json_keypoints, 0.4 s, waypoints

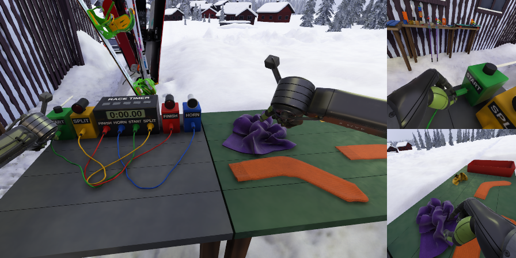R 588 -306 940, 63 18 -76, 26 -97 -1, 19, tips 15 23 124, 15 70 125, 7 44 74, -10 40 66, -21 39 60. L 717 443 828, 67 -6 -74, -9 -100 0, 0, tips 14 -39 124, 16 -56 125, 6 -44 71, -10 -41 63, -21 -39 57. Base. Camera 109 -10 1220, 84 -10 -54, -11 -99 0
{"right": {"points": [512.5, -327.3, 1030.6, 583.0, -287.0, 940.2, 593.2, -324.5, 939.7], "thumb": [14.7, 23.1, 124.0], "index": [14.7, 70.5, 124.9], "middle": [6.6, 43.6, 74.0], "ring": [-10.0, 40.1, 65.9], "little": [-21.2, 39.1, 59.7]}, "left": {"points": [636.2, 450.3, 916.7, 716.2, 433.2, 828.3, 717.9, 453.1, 828.3], "thumb": [14.2, -39.1, 124.2], "index": [16.0, -55.8, 125.4], "middle": [5.9, -43.6, 71.1], "ring": [-9.6, -40.5, 63.0], "little": [-20.5, -38.8, 56.6]}, "base": [0.0, 0.0, 0.000]}

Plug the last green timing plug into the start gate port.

{"right": {"points": [513.7, -327.6, 1029.8, 584.1, -287.1, 939.3, 594.3, -324.7, 938.8], "thumb": [14.8, 23.2, 124.0], "index": [14.5, 70.0, 124.8], "middle": [6.5, 43.8, 73.5], "ring": [-10.0, 40.1, 65.8], "little": [-20.9, 39.0, 59.7]}, "left": {"points": [651.4, 448.1, 916.9, 731.8, 430.3, 829.0, 733.7, 450.2, 829.0], "thumb": [17.7, -61.0, 115.3], "index": [20.8, -34.5, 115.6], "middle": [5.9, -43.7, 67.1], "ring": [-9.6, -40.5, 58.9], "little": [-20.5, -38.8, 53.6]}}
